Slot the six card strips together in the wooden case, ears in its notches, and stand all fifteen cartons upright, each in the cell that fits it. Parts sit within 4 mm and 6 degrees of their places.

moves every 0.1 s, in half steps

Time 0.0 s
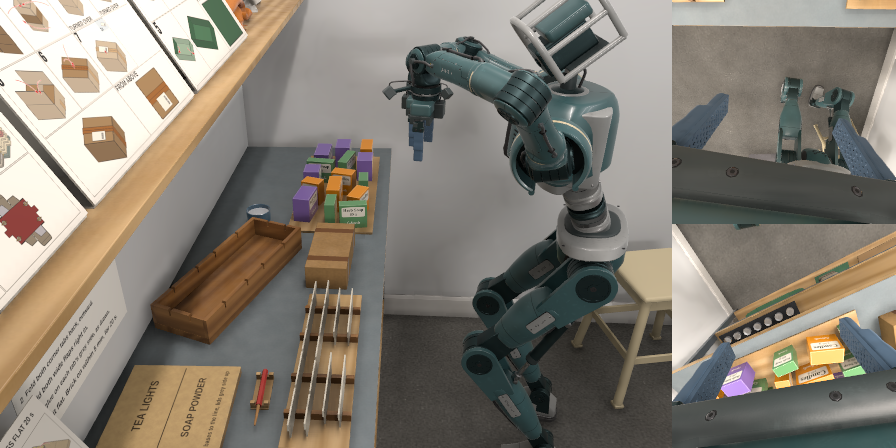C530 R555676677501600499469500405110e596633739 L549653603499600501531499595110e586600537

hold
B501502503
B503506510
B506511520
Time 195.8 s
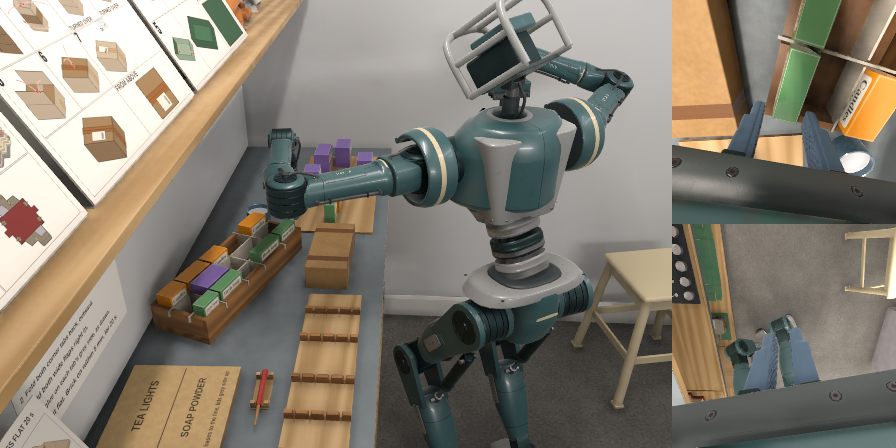C530 R623677703500600500599499516015e693647689 L464708626500600500407500536039e470654551

L568500592500480500500e473490592
L570500594500478500505e480484602
L571502592500478500500
L565500592501480501500
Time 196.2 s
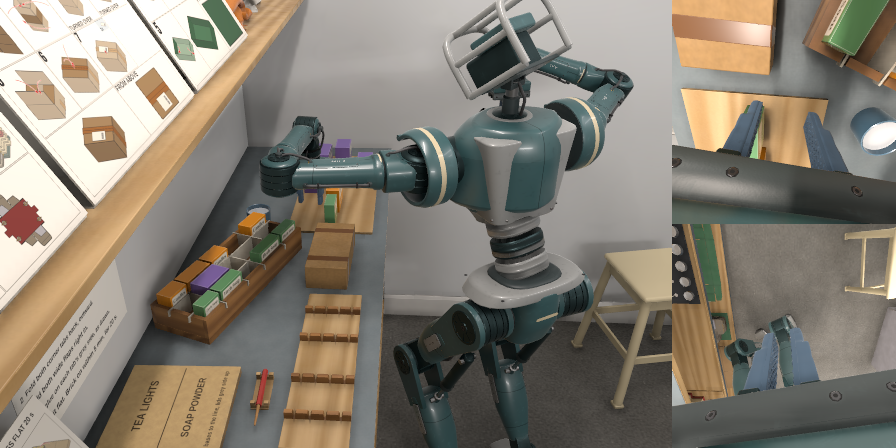C530 R623677703501600500599499516015e693647689 L479708646500600500402500521044e466652572

L560502580500482500500
L550502566500484500500
L533504545501490499500
L519506526501494499503
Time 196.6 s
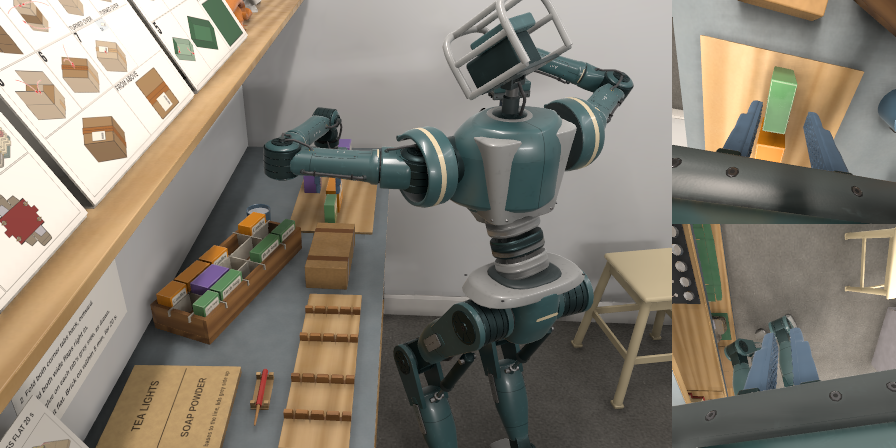C530 R623677703500600500599499516015e693647689 L489708660500600500401500510044e466651589

L509504510
L503502503
hold
hold
hold
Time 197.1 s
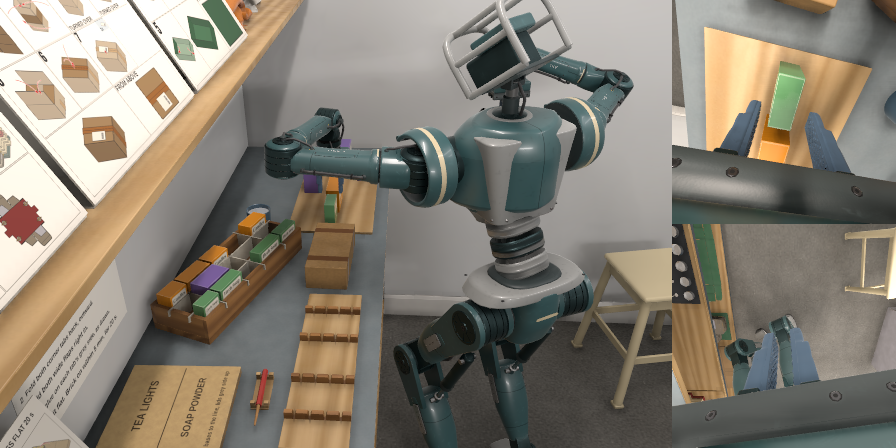C530 R623677703500600500599500516015e693647689 L491709662500600500400500509047e466651591

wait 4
L499500499
hold
hold
hold
L499514501500500500494
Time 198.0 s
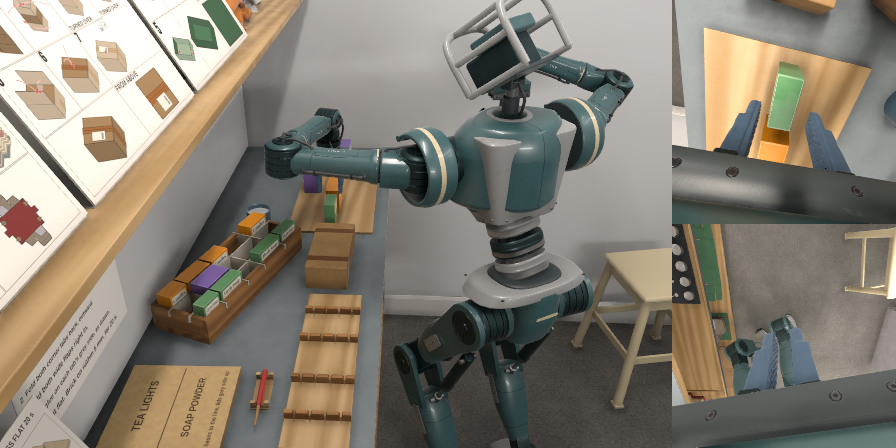C530 R623677703500600500599500516015e693647689 L490709661500600500400500509047e466651590

L500530503
L500542503
L500544500501498501500
L500536500
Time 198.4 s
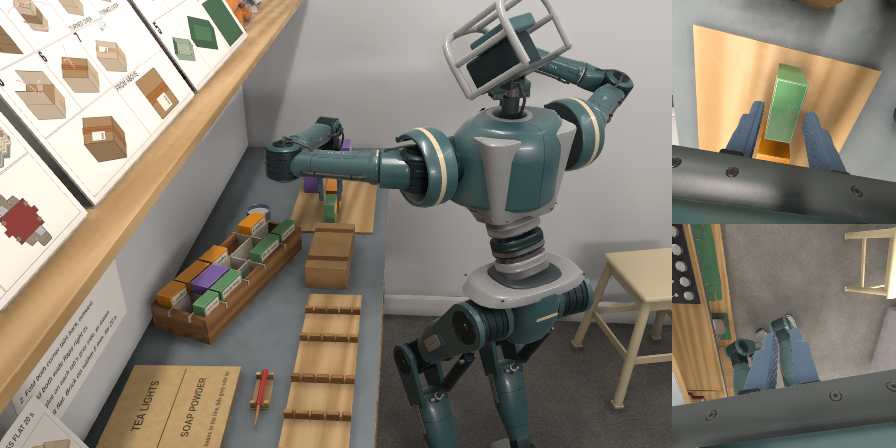C530 R623677703500600500599500516015e693647689 L490717662500600500400500509041e466654591

L500522500
L500510500
L500504500500500500478
hold
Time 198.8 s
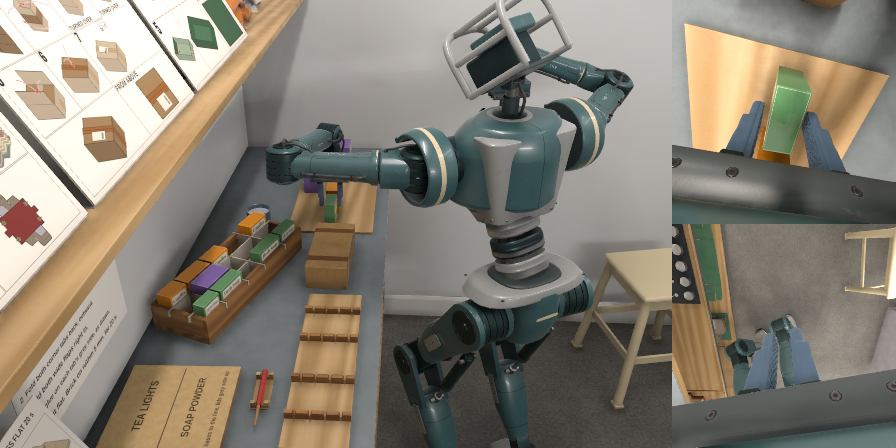C530 R623677703500600500599500516015e693647689 L490720662500600500400500508037e466655591

hold
hold
L500498500
L500488500
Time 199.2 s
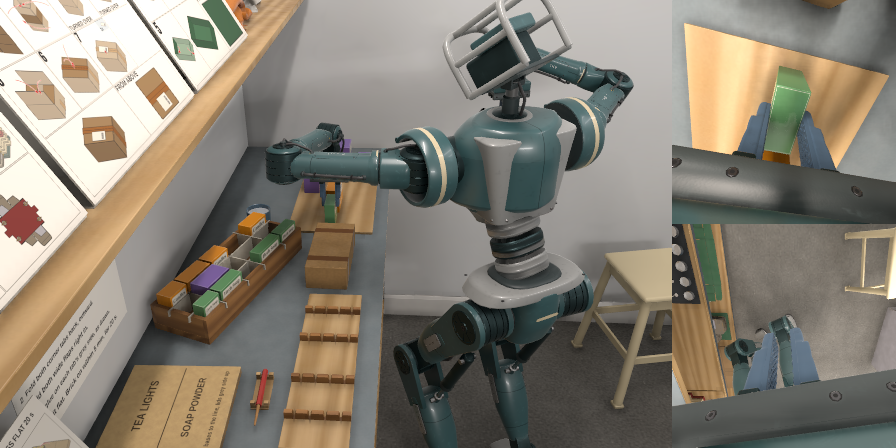C530 R623677703500600500599500516015e693647689 L490720662500600500400500508028e466655591

L500472500
L500446500e500476497
L499424499e501468499
L496412493
